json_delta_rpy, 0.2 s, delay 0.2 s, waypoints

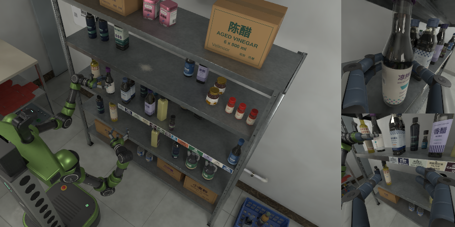R 504 -241 976, 85 52 -9, 52 -85 0, 75, tips 0 -47 146, 12 45 147, -12 45 146. L 749 66 1077, 73 -69 0, -69 -73 0, 55, tips 0 35 144, 12 -38 146, -12 -37 146. Base. Camera -324 -1060 2442, 59 32 -74, 55 -83 8

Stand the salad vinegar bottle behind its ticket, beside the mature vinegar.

{"right": {"position": {"x": -0.8, "y": 0.2, "z": -0.1}, "rotation": {"roll": 0.1, "pitch": 0.0, "yaw": -0.4}, "grip": 0.60, "index": {"index_x": 0.0, "index_y": 0.3, "index_z": 0.0}, "middle": {"middle_x": 0.0, "middle_y": 0.3, "middle_z": 0.0}}, "left": {"position": {"x": -77.2, "y": 45.1, "z": 0.0}, "rotation": {"roll": 0.0, "pitch": -0.1, "yaw": -0.1}, "grip": 0.32, "thumb": {"thumb_x": 0.0, "thumb_y": -37.7, "thumb_z": -15.0}, "index": {"index_x": 0.0, "index_y": 34.1, "index_z": -9.9}, "middle": {"middle_x": 0.0, "middle_y": 34.1, "middle_z": -9.9}}, "base": {"forward": 0.2, "left": -0.6, "turn_left": 0.0}}
